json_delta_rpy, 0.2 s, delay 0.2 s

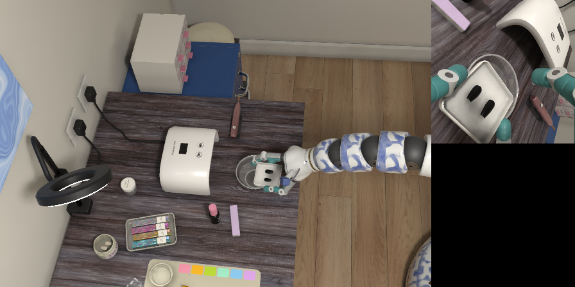R 811 -46 98, 79 -8 -61, 22 -88 41, 75, tips 0 -50 146, 36 21 147, -39 23 147. Camera 732 661 1382, 15 -51 -85, -99 -14 -9

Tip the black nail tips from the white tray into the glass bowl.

{"arm": {"position": {"x": 4.5, "y": -14.7, "z": 1.6}, "rotation": {"roll": -5.4, "pitch": 2.6, "yaw": 5.8}, "grip": 0.42, "index": {"index_x": 1.1, "index_y": 0.3, "index_z": 0.4}}}
